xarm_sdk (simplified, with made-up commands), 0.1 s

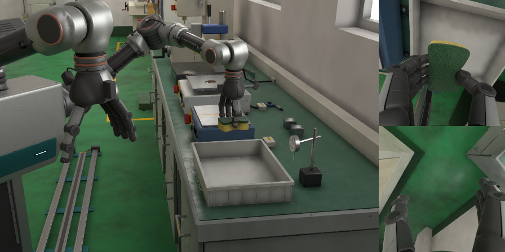R 659 -123 363, 0 0 -100, 0 100 0, 126, tips 0 -75 145, 23 74 147, 0 74 147, -23 74 147. L 528 562 187, 1 0 -100, 79 -61 1, 38, tips 0 29 144, 23 -26 146, 0 -26 146, -23 -27 146. Base. Camera 1303 -636 696, -59 73 -35, 78 63 0
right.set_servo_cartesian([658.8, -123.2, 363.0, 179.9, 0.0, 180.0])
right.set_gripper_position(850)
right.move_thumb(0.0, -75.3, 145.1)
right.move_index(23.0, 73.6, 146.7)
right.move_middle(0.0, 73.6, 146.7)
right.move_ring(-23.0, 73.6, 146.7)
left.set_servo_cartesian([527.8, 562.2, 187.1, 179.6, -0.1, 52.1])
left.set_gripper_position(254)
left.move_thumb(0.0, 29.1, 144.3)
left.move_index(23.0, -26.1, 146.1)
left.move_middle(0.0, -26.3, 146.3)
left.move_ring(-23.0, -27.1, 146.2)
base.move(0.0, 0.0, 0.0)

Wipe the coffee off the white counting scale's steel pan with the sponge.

right.set_servo_cartesian([659.0, -123.1, 362.9, 180.0, 0.1, 180.0])
left.set_servo_cartesian([490.7, 593.2, 199.1, 180.3, 0.0, 53.6])
left.set_gripper_position(171)
left.move_thumb(0.0, 27.1, 144.3)
left.move_index(23.0, -24.1, 146.1)
left.move_middle(0.0, -22.5, 145.6)
left.move_ring(-23.0, -23.7, 145.8)
